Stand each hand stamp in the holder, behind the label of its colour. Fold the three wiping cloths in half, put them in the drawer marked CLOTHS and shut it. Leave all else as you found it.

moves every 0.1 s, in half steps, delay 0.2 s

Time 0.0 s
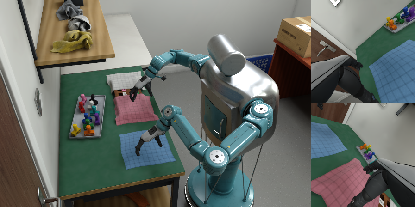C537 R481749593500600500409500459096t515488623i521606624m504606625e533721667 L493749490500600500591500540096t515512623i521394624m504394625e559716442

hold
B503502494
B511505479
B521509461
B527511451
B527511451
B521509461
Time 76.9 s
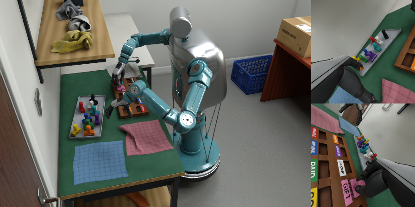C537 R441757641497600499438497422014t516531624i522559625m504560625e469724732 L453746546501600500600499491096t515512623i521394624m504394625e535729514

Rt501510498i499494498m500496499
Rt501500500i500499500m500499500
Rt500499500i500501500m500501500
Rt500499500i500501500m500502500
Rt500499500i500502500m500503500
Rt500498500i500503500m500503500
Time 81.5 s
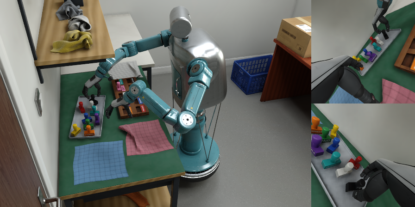C537 R405759609500600500406500467044t515517624i521576626m504576625e458717684 L453746546501600500600499491096t515512623i521394624m504394625e535729514

Rt500506500i500495500m500495500
Ri500495500m500495500
Rt500505500i500494500m500495500
Rt500504500i500494500m500495500
Rt499504500i500494500m500495500
Rt499504500i500494500m500495500
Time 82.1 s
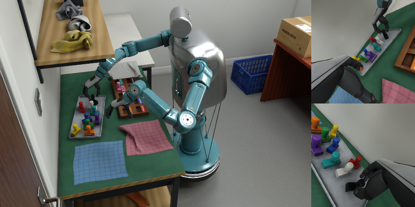C537 R405759609500600500406500467033t516523624i521570626m504571625e458717684 L453746546501600500600499491096t515512623i521394624m504394625e535729514

Rt500505500i500494500m500495500
Rt500505500i500494500m500495500
Rt500505500i500494500m500495500
Rt500500499i500499500m500495500
Rt500505498i500496498m500499499
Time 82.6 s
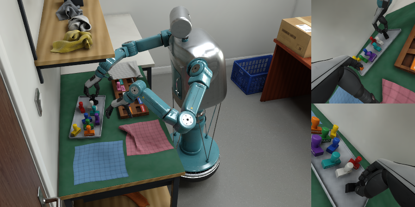C537 R405759609500600500406500467018t515529625i521562626m504563625e458717684 L453746546501600500600499491096t515512623i521394624m504394625e535729514

Rt501513496i500492497m500497498
Rt502519495i500489496m500496498
Rm500495498
Ri499489496
Rm501494497
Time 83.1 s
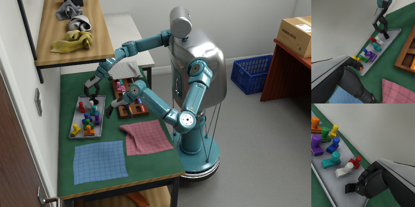C537 R405759609500600500406500467015t515531624i521559625m504561625e458717684 L453746546501600500600499491096t515512623i521394624m504394625e535729514

hold
Rt501513496i499491497m500495498
Rt501512496m500495498
R500498500
R500494500
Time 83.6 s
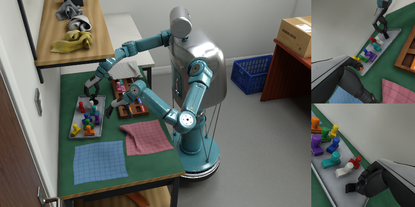C537 R405759609500600500406500467014t515532624i521559625m504562625e458717684 L453746546501600500600499491096t515512623i521394624m504394625e535729514

R500484500
R500472500
R500456500
R500442500
R502436502500502500500
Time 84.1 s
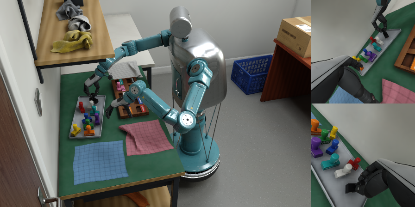C537 R405756609500600500406500467014t515531624i521559625m504562625e458716684 L453746546501600500600499491096t515512623i521394624m504394625e535729514

R507438508500504500500
R520450521500508500500
R531462534500512500500
R544476549500518498500
R555486560500522498500t501515496i499490497m501494498
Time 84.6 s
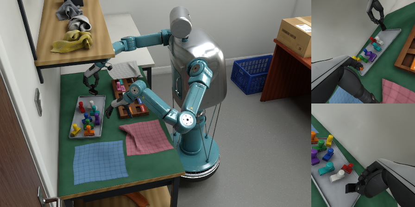C537 R407741611500600500405500470014t515531624i521559625m504562625e456708686 L453746546501600500600499491096t515512623i521394624m504394625e535729514

R561492566500524500500t502517495i499489496m501493497e500514552
R561492568500526500500t502518494i499488495e502502552
R561494568502526498500e500476556
R561496568502526498500m500493497e502452558
R561500568502526498500i499489496e504446558
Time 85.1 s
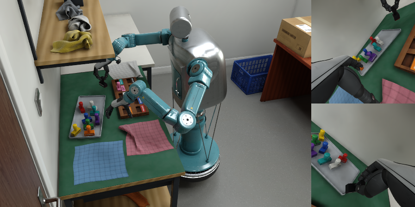C537 R421736627499600499401499489014t515532624i521558625m505562625e456709700 L453746546501600500600499491096t515512623i521394624m504394625e535729514

R561500568500526498500e510442555
R563506568502526498500e512446551
R563506568502524498500e515444547
R561508568502526498500e517442543
R561508568500526498500e523438536
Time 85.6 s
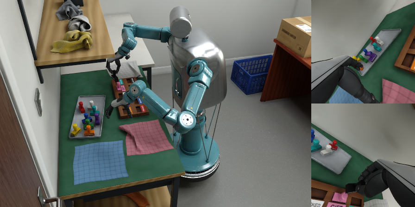C537 R437736644499600499401499512013t515532624i521558625m504562625e457696714 L453745546500600500600499491096t515512623i521394624m504394625e535729514

R559512564500524498500e523448534
R552514558500522498500e522456526
R539526543502518498500e513468515
R526536528502512498500e506482502
R515544513t502515495i499490496e499490492
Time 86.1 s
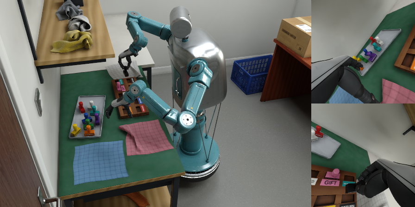C537 R452739662499600499406500533013t515532624i521558625m504562625e463682724 L453746546501600500600499491096t515512623i521394624m504394625e535729514

R504546504t501513496i499491497m500494497e495498490
R500538500t501512496i499492497e493508490
R500528500e494512494
R500516500m501495498e496510498
R500508500e498504500
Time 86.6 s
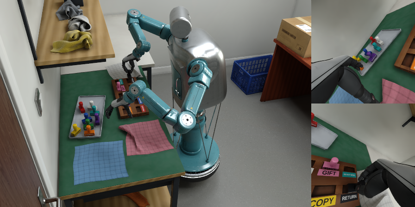C537 R456749665500600500408500538014t515531624i521558625m504561625e463680723 L453746546501600500600499491096t515512623i521394624m504394625e535729514

hold
hold
hold
R498500500
R496502498500502498500
R494504498502504498500
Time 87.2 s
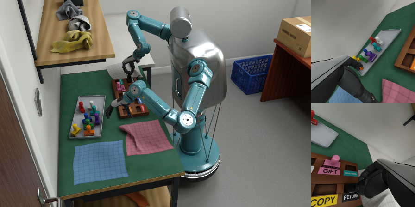C537 R456752665500600500408500538014t515531624i521558625m504561625e462682723 L453746546501600500600499491096t515512623i521394624m504394625e535729514

R494504498502504498500
R494506498502504498500
R496508498
R500510500
R500512500
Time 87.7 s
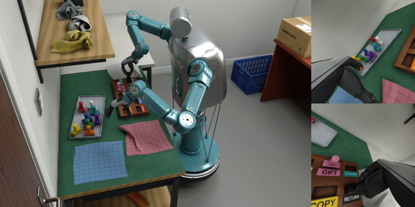C537 R455753665502600501409501541014t515531624i521558625m504561625e462682722 L453746546501600500600499491096t515512623i521394624m504394625e535729514

R500512500
R500512500
R500510500
R500510500
R500510500
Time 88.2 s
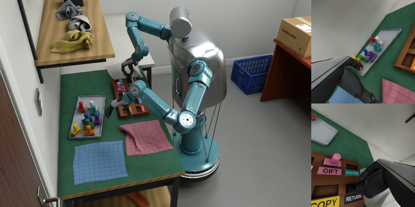C537 R455756665502600501409501541014t515531624i521558625m504561625e461684721 L453746546501600500600499491096t515512623i521394624m504394625e535729514

R500508500
R500500500t502515496
Rt502517495i499491497m500494498
hold
Rt502516495
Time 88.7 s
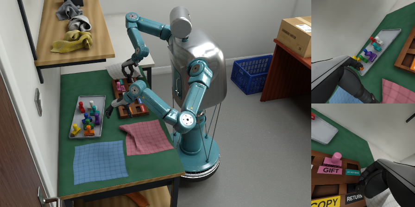C537 R454757665502600501409501541014t515531624i521558625m504561625e461685721 L453746546501600500600499491096t515512623i521394624m504394625e535729514

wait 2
Rt502514496i499491497
Rt501506499i500496499m500497499
Rt500499500i500501500m500501500
hold
Rt500499500i500502500m500502500
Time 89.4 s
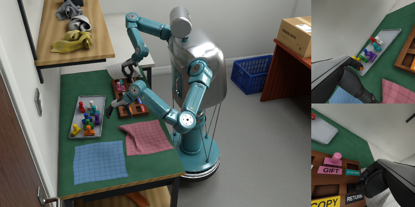C537 R454757665502600501409501541014t515531624i521559625m504561625e461685721 L453746546501600500600499491096t515512623i521394624m504394625e535729514

Rt500499500i500502500m500502500
Rt500497500i500504500m500504500
Rt500490500i500512500m500509500
Rt500488500i500514500m500512500
Rt500492500
hold
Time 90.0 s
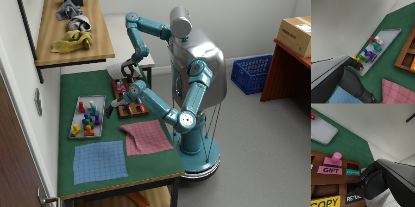C537 R454757665502600501409501541030t515523624i521568625m504569625e461685721 L453746546501600500600499491096t515512623i521394624m504394625e535729514

Rt500499500i500502500
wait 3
R500498500
R500496500
R500488500
R500476500
